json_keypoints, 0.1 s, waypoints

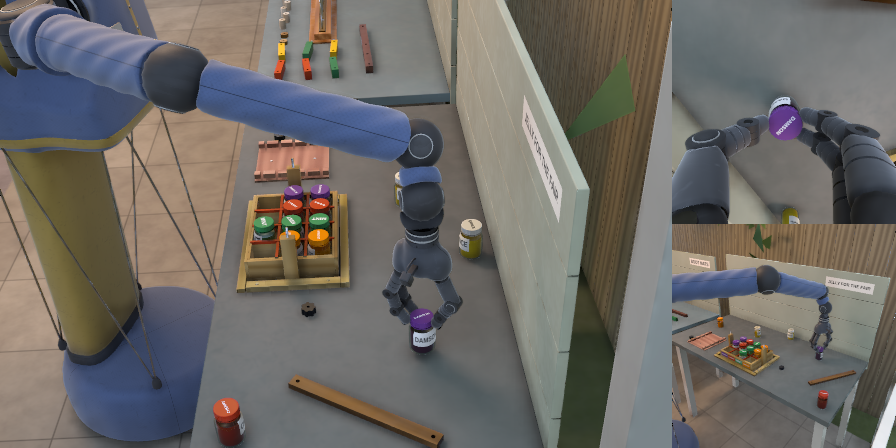R 976 -518 95, 0 0 -100, -97 25 0, 35, tips 0 -30 176, 15 29 178, -15 28 178. Base. Camera 1214 -1734 1185, -25 78 -58, 96 27 -6
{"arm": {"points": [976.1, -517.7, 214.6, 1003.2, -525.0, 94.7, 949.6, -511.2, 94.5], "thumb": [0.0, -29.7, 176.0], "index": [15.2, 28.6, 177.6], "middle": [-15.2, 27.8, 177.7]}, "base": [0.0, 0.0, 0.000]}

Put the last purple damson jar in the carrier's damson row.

{"arm": {"points": [961.2, -505.2, 251.1, 980.8, -510.7, 131.2, 941.7, -500.6, 131.1], "thumb": [0.0, -16.8, 172.1], "index": [15.2, 17.8, 174.7], "middle": [-15.2, 17.0, 174.8]}, "base": [-0.2, 0.4, 0.000]}
